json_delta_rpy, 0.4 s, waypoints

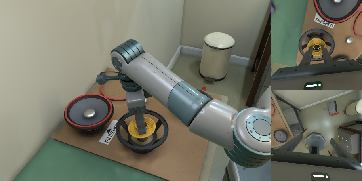R 521 31 351, 0 0 -100, 0 -100 0, 128. L 373 691 102, -7 -10 -99, 80 -60 0, 40. Base. Camera -43 1068 729, 57 -49 -65, -67 -74 -2

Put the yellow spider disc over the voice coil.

{"right": {"position": {"x": -0.2, "y": -0.1, "z": -0.2}, "rotation": {"roll": 0.0, "pitch": -0.1, "yaw": 0.0}}, "left": {"position": {"x": 0.0, "y": 0.0, "z": -4.0}, "rotation": {"roll": 0.2, "pitch": 0.1, "yaw": 0.0}, "grip": 0.29}, "base": {"forward": -0.2, "left": -0.4, "turn_left": -0.1}}
